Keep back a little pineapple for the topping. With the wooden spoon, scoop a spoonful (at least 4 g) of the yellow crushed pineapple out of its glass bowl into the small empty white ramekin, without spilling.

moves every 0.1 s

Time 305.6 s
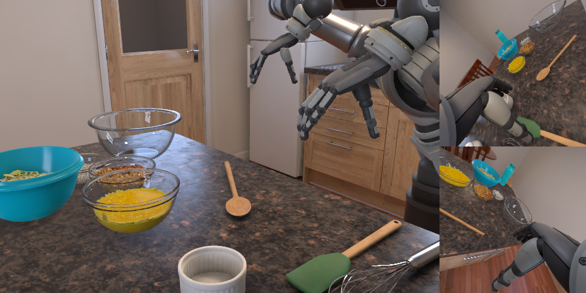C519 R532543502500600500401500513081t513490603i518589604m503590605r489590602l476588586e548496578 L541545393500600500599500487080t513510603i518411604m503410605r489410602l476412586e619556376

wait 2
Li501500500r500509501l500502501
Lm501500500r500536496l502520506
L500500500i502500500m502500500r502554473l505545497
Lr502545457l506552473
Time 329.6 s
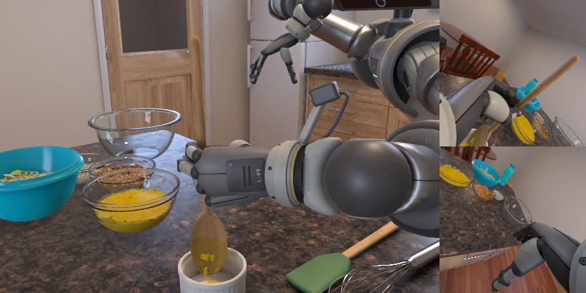C519 R532543502500600500401500513081t513490603i518589604m503590605r489590602l476588586e548497578 L492544367465515592593499535005t513471604i520454605m505454605r492467550l483468546e595553375

hold
hold
hold
hold
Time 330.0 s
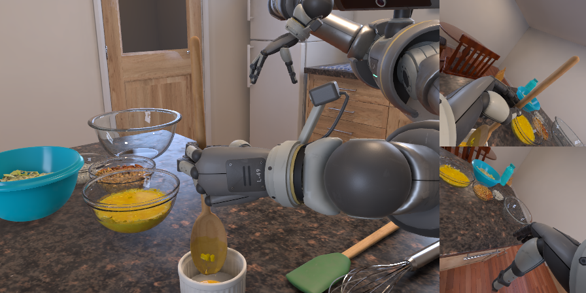C519 R532543502500600500401500513081t513490603i518589604m503590605r489590602l476588586e548497578 L492544367465515592593499535005t513471604i520454605m505454605r492467550l483468546e595553375

hold
hold
hold
hold
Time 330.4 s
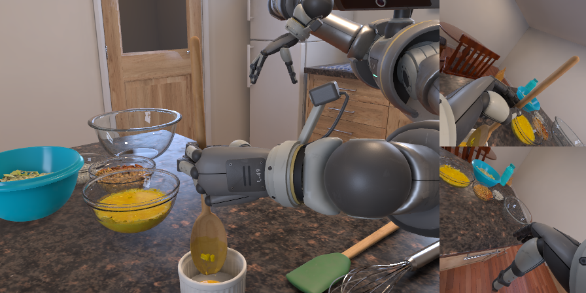C519 R532543502500600500401500513081t513490603i518589604m503590605r489590602l476588586e548497578 L492544367465515592593499535005t513471604i520454605m505454605r492467550l483468546e595553375

hold
hold
hold
hold
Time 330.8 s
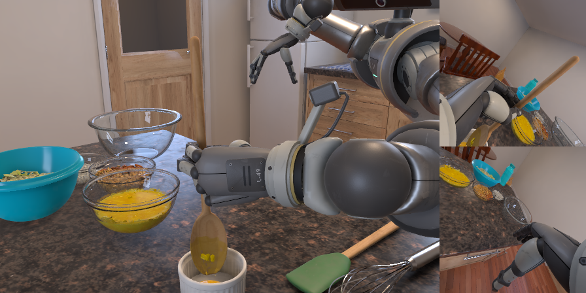C519 R532543502500600500401500513081t513490603i518589604m503590605r489590602l476588586e548497578 L492544367465515592593499535005t513471604i520454605m505454605r492467550l483468546e595553375

hold
hold
hold
hold
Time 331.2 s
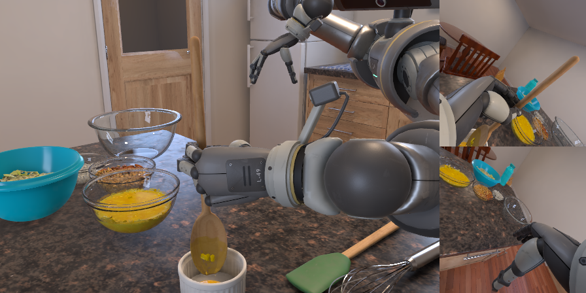C519 R532543502500600500401500513081t513490603i518589604m503590605r489590602l476588586e548497578 L492544367465515592593499535005t513471604i520454605m505454605r492467550l483468546e595553375

hold
hold
hold
hold
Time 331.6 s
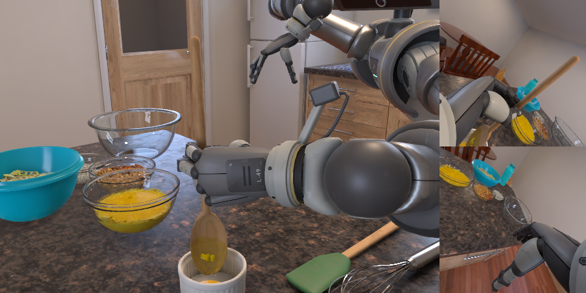C519 R532543502500600500401500513081t513490603i518589604m503590605r489590602l476588586e548497578 L492544367465515592593499535005t513471604i520454605m505454605r492467550l483468546e595553375

hold
hold
hold
hold
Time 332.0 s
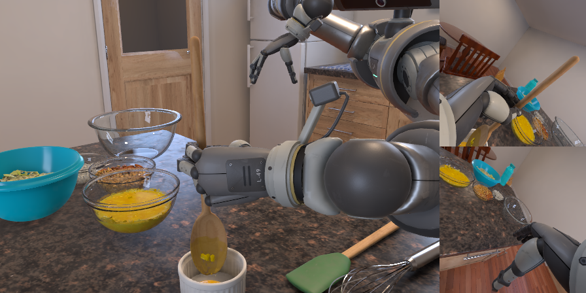C519 R532543502500600500401500513081t513490603i518589604m503590605r489590602l476588586e548497578 L492544367465515592593499535005t513471604i520454605m505454605r492467550l483468546e595553375

hold
hold
hold
hold
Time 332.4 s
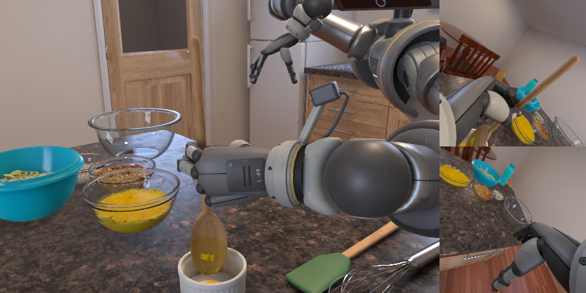C519 R532543502500600500401500513081t513490603i518589604m503590605r489590602l476588586e548497578 L492544367465515592593499535005t513471604i520454605m505454605r492467550l483468546e595553375

hold
hold
hold
hold
